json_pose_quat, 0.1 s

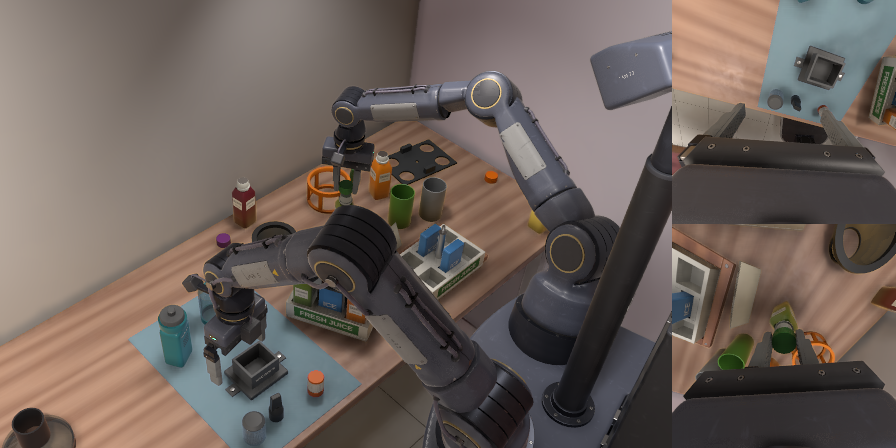R 629 -292 921, 0 0 -100, 92 38 0, 33. L 498 252 961, 0 0 -100, 0 -100 0, 110. Base. Camera -95 878 2092, 39 -61 -68, -82 -57 4
{"right": {"position": [0.629, -0.292, 0.921], "rotation": [0.000, 0.556, 0.831, 0.002], "gripper": 0.033}, "left": {"position": [0.498, 0.252, 0.961], "rotation": [0.001, -1.000, 0.000, 0.001], "gripper": 0.110}, "base": [0.000, 0.000, 0.000]}

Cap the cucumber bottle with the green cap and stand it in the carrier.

{"right": {"position": [0.629, -0.294, 0.906], "rotation": [0.001, 0.557, 0.831, 0.002], "gripper": 0.029}, "left": {"position": [0.499, 0.252, 0.961], "rotation": [0.001, -1.000, 0.000, 0.000]}}
